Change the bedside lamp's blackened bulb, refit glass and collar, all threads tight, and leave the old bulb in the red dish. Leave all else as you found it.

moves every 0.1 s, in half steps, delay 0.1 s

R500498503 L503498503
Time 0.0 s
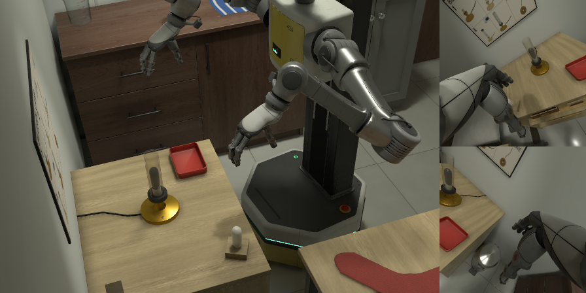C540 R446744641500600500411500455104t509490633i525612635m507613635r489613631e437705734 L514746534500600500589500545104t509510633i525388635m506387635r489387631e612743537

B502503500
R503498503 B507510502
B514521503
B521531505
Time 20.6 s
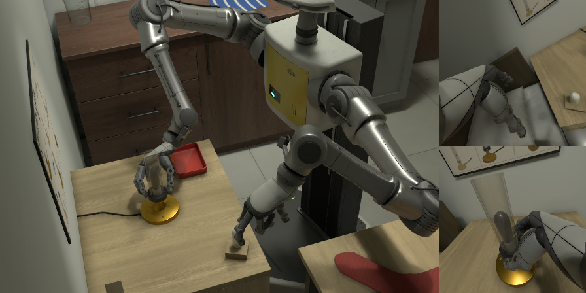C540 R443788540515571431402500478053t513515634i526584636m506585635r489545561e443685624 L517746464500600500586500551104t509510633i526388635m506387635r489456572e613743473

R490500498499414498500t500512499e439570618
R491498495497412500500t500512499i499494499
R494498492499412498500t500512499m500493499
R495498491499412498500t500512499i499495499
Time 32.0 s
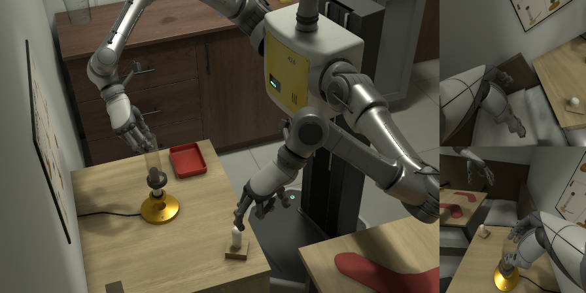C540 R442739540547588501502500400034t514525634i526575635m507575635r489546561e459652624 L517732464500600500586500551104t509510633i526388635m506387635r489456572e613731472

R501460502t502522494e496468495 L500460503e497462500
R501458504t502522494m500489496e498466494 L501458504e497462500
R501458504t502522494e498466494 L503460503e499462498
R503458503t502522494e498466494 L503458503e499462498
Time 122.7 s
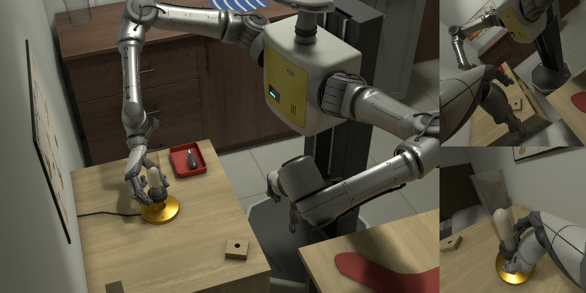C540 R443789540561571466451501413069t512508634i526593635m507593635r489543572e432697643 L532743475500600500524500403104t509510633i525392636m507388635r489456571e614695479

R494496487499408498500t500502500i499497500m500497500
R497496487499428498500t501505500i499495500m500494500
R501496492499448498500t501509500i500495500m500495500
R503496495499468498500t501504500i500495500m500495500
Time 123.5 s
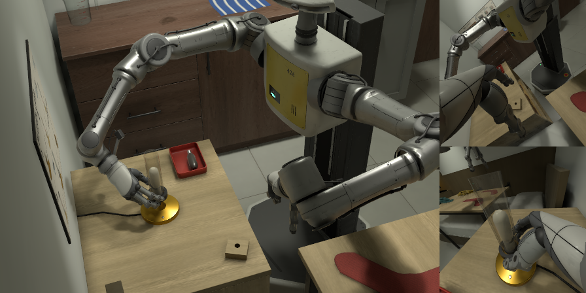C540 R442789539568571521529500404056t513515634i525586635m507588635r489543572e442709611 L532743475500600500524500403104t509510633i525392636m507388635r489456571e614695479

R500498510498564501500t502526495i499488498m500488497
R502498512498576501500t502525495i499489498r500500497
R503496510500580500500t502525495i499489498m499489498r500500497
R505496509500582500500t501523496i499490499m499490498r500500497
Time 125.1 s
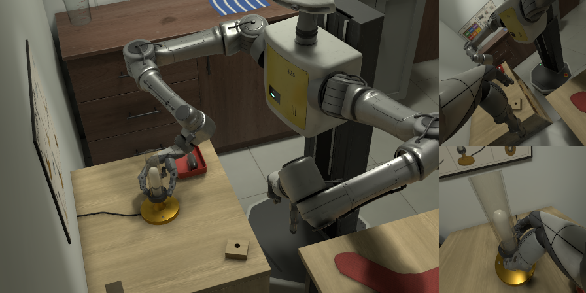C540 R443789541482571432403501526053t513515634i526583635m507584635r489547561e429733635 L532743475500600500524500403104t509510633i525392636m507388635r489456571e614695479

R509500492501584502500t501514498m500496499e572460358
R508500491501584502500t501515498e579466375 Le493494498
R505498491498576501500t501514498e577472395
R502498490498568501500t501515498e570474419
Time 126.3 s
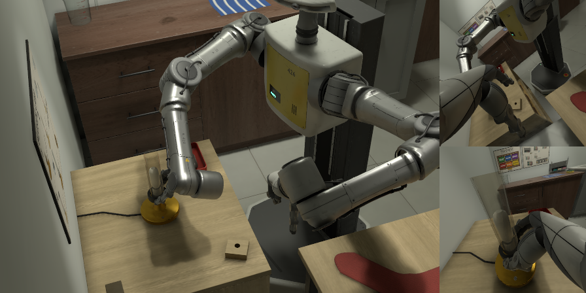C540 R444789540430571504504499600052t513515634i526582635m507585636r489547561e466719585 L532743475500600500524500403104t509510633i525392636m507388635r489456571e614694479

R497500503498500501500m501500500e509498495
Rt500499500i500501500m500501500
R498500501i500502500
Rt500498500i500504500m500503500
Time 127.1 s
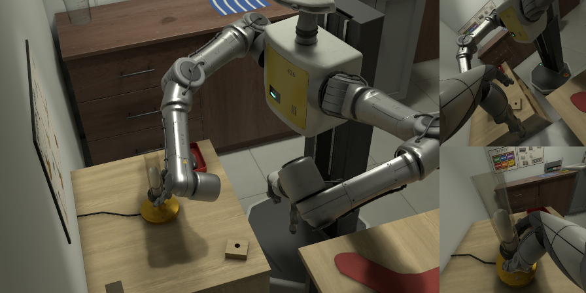C540 R443789539429570505507500600068t512508634i526593636m508593636r489546563e467719584 L532743475500600500524500403104t509510633i525392636m507388635r489456571e614695479

R515486506500488500500t500498500i500502500m500502500r500498505e506476498
R523478509500482500500t499492501i500508500m500507500r500498504e510450502
R533470514500474500500t500500501i500501500m500500499e511436504
R541460521500466500500t500499500i500501500m500501500r500500501e518414509
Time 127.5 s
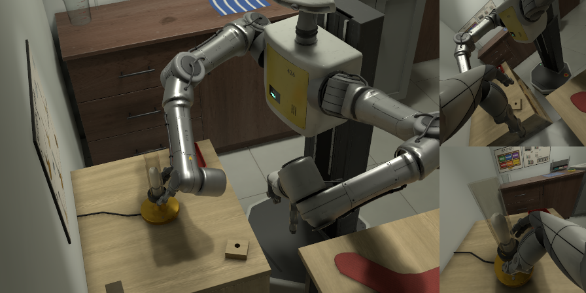C540 R446787540429570501500500600071t511507634i525594636m507595636r489544570e467712584 L532743475500600500524500403104t509510633i525392636m507388635r489456571e614694479

R543456527500462500500t500497500i500503500m500504500e517410514
R542454535502462499500t499492499i500508500m500509500e508418525
R536452540502462496500t500498500i500502500m500502500
R530446545503464495500t500498500i500502500m500502500
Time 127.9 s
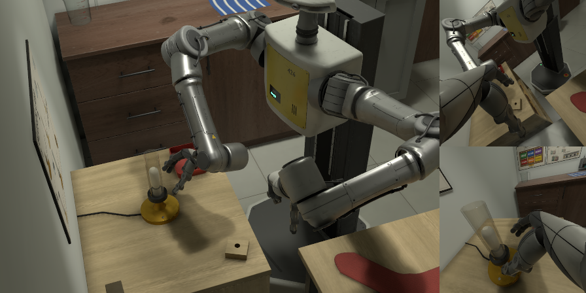C540 R455778544432570479470500596082t511502634i525600636m507600636r489544571e470693588 L532743475500600500524500403104t509510633i525392636m507388635r489456571e614694479

R524438548505466493500t500498500i500502500m500502500
R521432550506468492500t499493500i500507500m500507500
R518428553508470491500t500498500i500502500m500502500
R516428554508470491500t499496500i500503500m500503500
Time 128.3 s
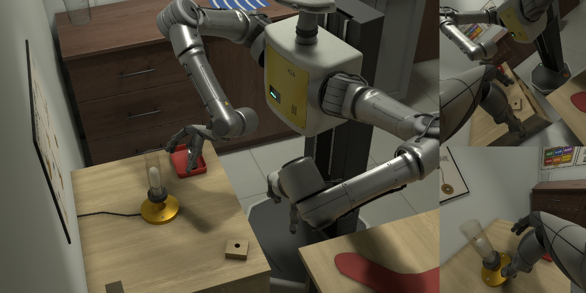C540 R461765554443574464446499584090t510498634i526605636m507604636r489544571e467676600 L532743475500600500524500403104t509510633i525392636m507388635r489456571e613694479

R513430554508472491500t499495500i500505500m500505500
R514436548508476491500t499493499i500507499m500507500
R513446541506478492500
R509462529503484495500
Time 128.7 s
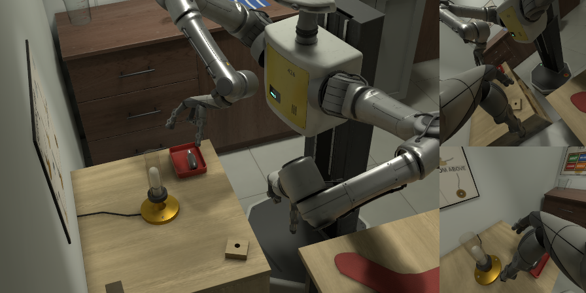C540 R465751564457580457429499570103t509492633i526611635m507610636r489544571e463662618 L532743475500600500524500403104t509510633i525392636m507388635r489456571e613694479

R504474520503490497500
hold
R501496504
hold
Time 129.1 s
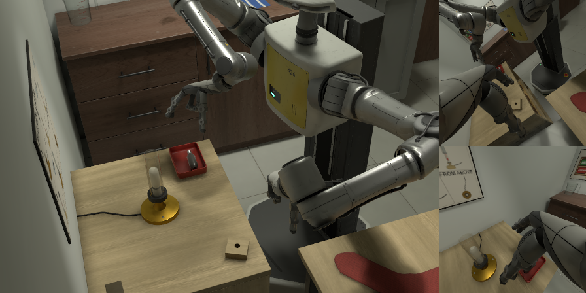C540 R467745569463582456423500564104t509489633i526612635m507612636r489544571e462658627 L532743475500600500524500403104t509510633i525392636m507388635r489456571e613694479

hold
hold
hold
hold
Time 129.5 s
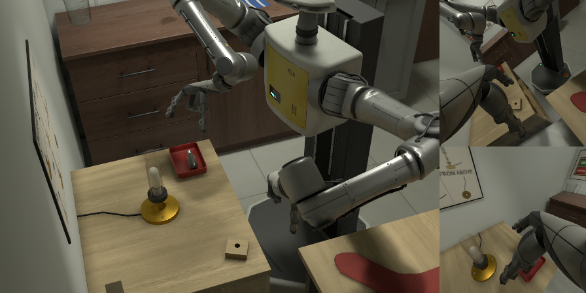C540 R467745569463582456423500564104t509489633i526612635m507612636r489544571e462658627 L532743475500600500524500403104t509510633i525392636m507388635r489456571e613694479

R501498504
hold
hold
hold
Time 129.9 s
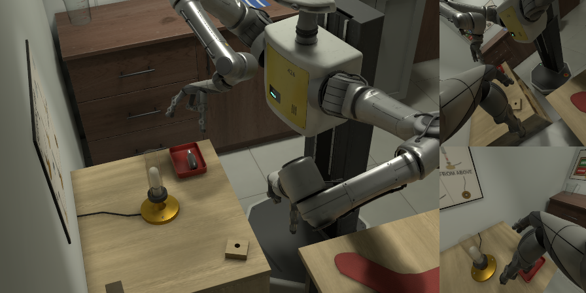C540 R467745569463582456423500564104t509489633i526612635m507612636r489544571e462658627 L532743475500600500524500403104t509510633i525392636m507388635r489456571e613694479

done
